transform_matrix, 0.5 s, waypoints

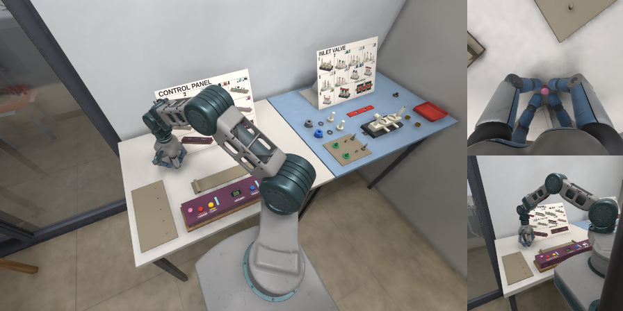R 599 172 19, 0 0 -100, 98 18 0, 24, tips 0 -21 157, 22 0 157, 0 21 157, -22 0 157. Base. Head -23 52. Camera 9 134 759, 56 -24 -79, -39 -92 0
matrix: -0.184 0.983 0.000 0.599 0.983 0.184 0.001 0.172 0.001 0.000 -1.000 0.019; gripper: 0.024; thumb: 0.000 -0.021 0.157; index: 0.022 0.000 0.157; middle: 0.000 0.021 0.157; ring: -0.022 0.000 0.157
base: 0.000 0.000 0.000
head: -0.397 0.915

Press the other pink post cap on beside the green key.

gripper: 0.009; thumb: 0.000 -0.013 0.157; index: 0.014 0.000 0.157; middle: 0.000 0.013 0.157; ring: -0.014 0.000 0.157
head: -0.395 0.915
